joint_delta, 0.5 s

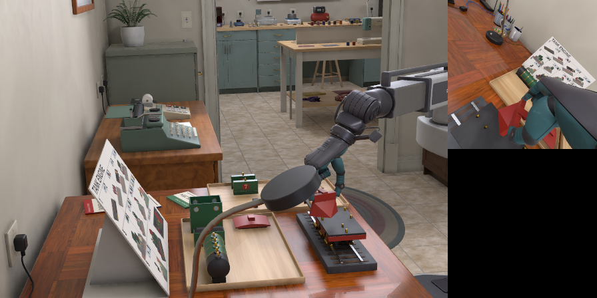R joints -37 92 182 -19 -61 34, 678 411 162, -1 1 -100, 99 13 0, 30, tips 15 11 122, 15 81 123, 7 32 70, -8 28 64, -17 31 57. Torso joints 586. Base. Camera 1209 1696 659, -21 -94 -26, -97 23 -3

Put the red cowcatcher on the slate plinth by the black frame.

R416478541391421738484t501517497i501482498m500500500r500500499l500500501 B500500500
